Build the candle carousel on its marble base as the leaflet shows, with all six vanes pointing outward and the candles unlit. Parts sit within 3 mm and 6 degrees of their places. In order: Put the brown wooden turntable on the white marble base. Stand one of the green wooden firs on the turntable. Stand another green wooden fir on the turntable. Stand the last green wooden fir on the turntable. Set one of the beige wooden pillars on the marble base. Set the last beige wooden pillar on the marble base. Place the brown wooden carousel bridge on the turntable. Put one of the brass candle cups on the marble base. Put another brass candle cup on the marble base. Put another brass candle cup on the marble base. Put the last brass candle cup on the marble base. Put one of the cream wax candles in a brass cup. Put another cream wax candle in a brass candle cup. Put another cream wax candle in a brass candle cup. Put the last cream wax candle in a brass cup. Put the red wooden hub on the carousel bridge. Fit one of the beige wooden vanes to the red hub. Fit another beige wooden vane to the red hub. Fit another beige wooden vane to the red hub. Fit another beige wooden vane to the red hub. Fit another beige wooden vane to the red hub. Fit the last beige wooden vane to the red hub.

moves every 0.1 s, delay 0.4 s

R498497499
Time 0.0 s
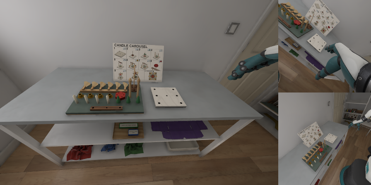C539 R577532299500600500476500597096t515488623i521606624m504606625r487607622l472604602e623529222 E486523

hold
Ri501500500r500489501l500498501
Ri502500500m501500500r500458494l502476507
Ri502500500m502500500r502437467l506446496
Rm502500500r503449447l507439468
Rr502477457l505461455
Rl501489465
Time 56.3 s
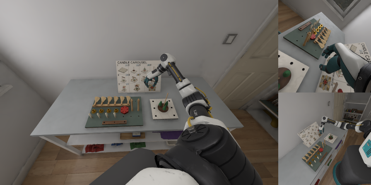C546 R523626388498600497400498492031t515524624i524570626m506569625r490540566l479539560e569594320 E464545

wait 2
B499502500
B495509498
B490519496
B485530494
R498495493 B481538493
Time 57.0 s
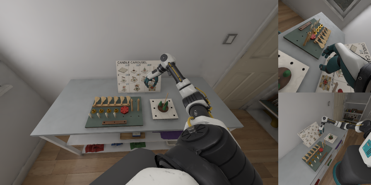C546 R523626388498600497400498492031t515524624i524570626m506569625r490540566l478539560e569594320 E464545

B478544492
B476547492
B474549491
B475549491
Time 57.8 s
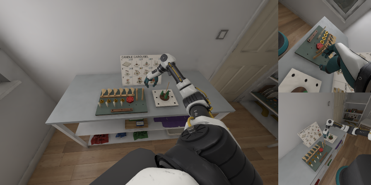C546 R523626388498600497400498492031t515524624i524570626m506569625r490540566l478539560e571594323 E464545

B490518496
B496508498
hold
hold
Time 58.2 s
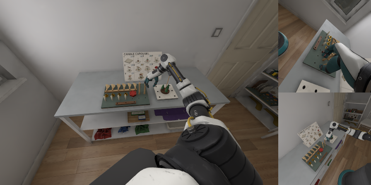C546 R524625389498600498400498492031t515524624i524570626m506569625r490540566l478539560e571594323 E464545

hold
hold
hold
hold
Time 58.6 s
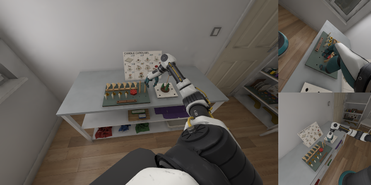C546 R524626389498600498400498492031t515524624i524570626m506569625r490540566l478539560e570594321 E464545

hold
hold
hold
hold
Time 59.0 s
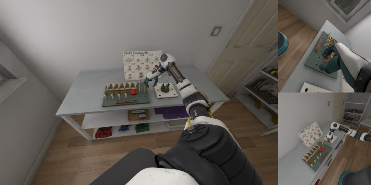C546 R523626388498600497400498492031t515524624i524570626m506569625r490540566l478539560e570594320 E464545

R493493505500501500500t501503500i500498500m500499500
R485488513500504500500t501508498i499496499m500497499r500500498l501501498
R475484523501510500500t501503500i499498500m500499500r499500500l500500499
R469485530501516499500t500498500r500500501
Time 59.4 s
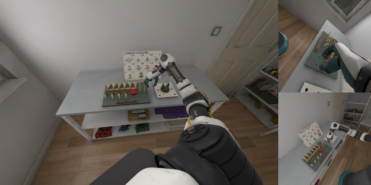C546 R523626388498600497400498492031t515524624i524570626m506569625r490540566l478539560e569594320 E464545

R465489533501522499500l500500501
R465495531502525498500i501501500
R474504522502522498500
R484511512502517499500
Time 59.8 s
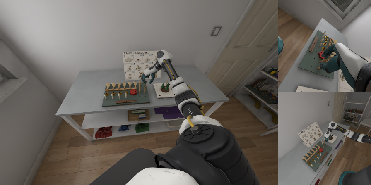C546 R517622394498600498400498499023t516529624i523567625m506568625r490540565l479539559e560595324 E464545

R494511505502510500500
R499507500501504500500
R500504498
R499502498
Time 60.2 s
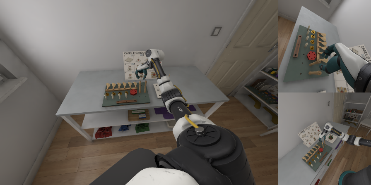C546 R503622408499600499406500534028t515525624i524568625m506568625r490540566l479539560e543596328 E464545

hold
hold
hold
hold
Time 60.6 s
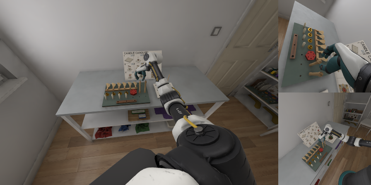C546 R502625408499600500408499540029t515525624i524569625m506568625r490540566l479539560e541598326 E464545

hold
R501497499
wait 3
R500507498
R500516499
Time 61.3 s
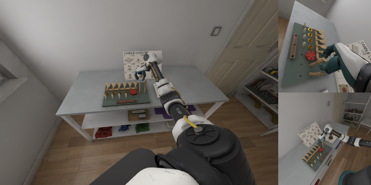C546 R502626408499600500408499540029t515525624i524569625m506568625r490540566l479539560e541598326 E464545

R500519499
R500515499
R500507498
hold
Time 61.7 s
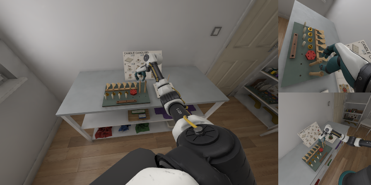C546 R503627409499600500408499540029t515525624i524569625m506568625r490540566l479539560e541599326 E464545

hold
R499499498t500505500i500494500m500494500
R499500498t500511500i500488500m500489500
R499500498t500507500i500493500m500495500
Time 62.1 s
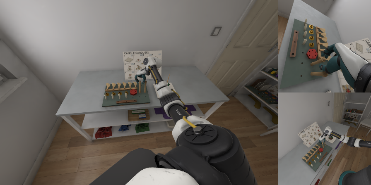C546 R503634409499600500408500540029t515525624i524569625m506568625r490540566l479539560e541601325 E464545

Rt500505499i499497499m500498499r500500499l500500499
Rt501508497i499497498m500497498r500500497l500500497
R500498498t501510497i499495498m500495498l501500497
Rt501507498m500496499r500500497
R500496498r500500497l501501498
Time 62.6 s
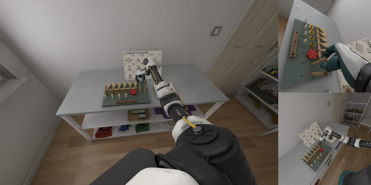C546 R502634409499600500408499540013t515532624i524560626m506560625r490540566l479539560e541601325 E464545

R500487498t500507498l501501498
R501477499500501499500r500500497l500500498
R505468506501503499500t500508498r500500497l500500498
R511463513500506500500m500496499l500500498
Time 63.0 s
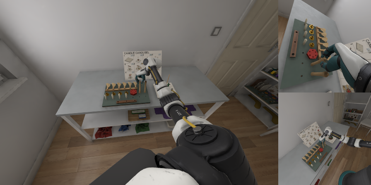C546 R502634409499600500408499540011t515534623i524560625m506560624r490540563l479539557e541601325 E464545

R526465522500513500500i499495499r500501497l500501498
R541471527500521500500t501509498m499495498l500501498
R553482522500526500500
R560493514500529500500r499501499l500501499
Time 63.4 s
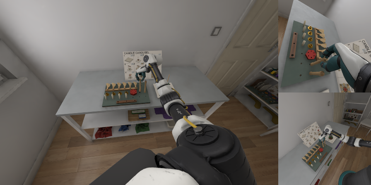C546 R503626410500600500409500541011t515534624i524560625m506560625r491540560l479540554e541598326 E464545

R563506502500529500500
R560515492501527500500
R547524489500523500500r500502499
R530527491500517500500
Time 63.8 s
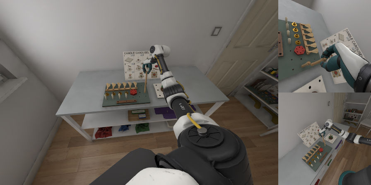C546 R516615419500600500421500561010t515534624i524560625m506560625r491541557l479541552e546590330 E464545

R514521495500510500500
R503510498
R499504499
R499502498
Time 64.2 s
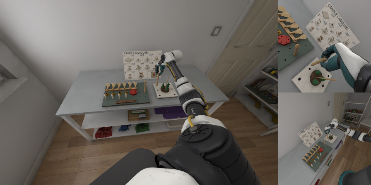C546 R542620420500600500452500588010t515535624i524560625m506559625r490542557l478542551e566593322 E464545

R499500498
hold
hold
hold
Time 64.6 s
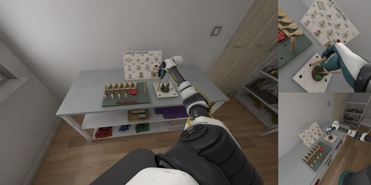C546 R548628419499600500463500593010t515535624i524560625m506559625r490543556l478542551e570595319 E464545

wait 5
Rt500509497
hold
hold
R500500497501501501500
R500503496
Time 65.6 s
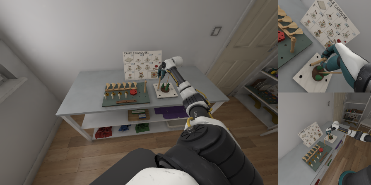C546 R548629419499600499463500593010t515535624i524560625m506559625r490543556l478542551e570595319 E464545

R500502496500500501500
hold
hold
hold
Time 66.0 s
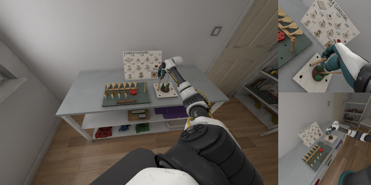C546 R548629419499600500464500593010t515535624i524560625m506559625r490543556l478542551e570595318 E464545

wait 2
R501499498501500500500
R501500498
R500503498501500500500
R500505498
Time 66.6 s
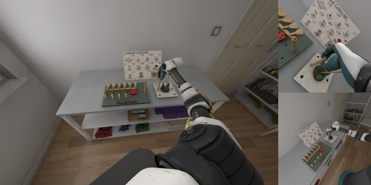C546 R548630418498600500464499593010t515535624i524560625m506559625r490543556l478542551e571595317 E464545

R500506498
R500506499
R499504499
R499502499
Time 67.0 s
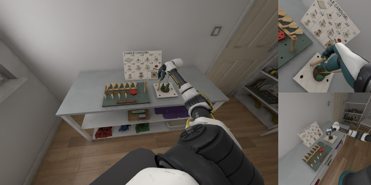C546 R548631418498600501464498593010t515535624i524560625m506559625r490543556l478542551e572595317 E464545

hold
hold
R500498498t500506498i499496498m500497498
R500497498t500502500i500499500m500499500
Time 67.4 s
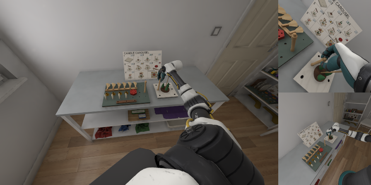C546 R548635418498600501464498593010t515535624i524560625m506559625r490543556l478542551e571597316 E464545

Rt500499500i500501500m500501500
R499496498t500497500i500503500m500503500
R499491498t500495500i500505500m500505500
R500485499t500492500i500508500m500508500r500498504l501498502
R500480499t500494500i500506500r500499503l501498506
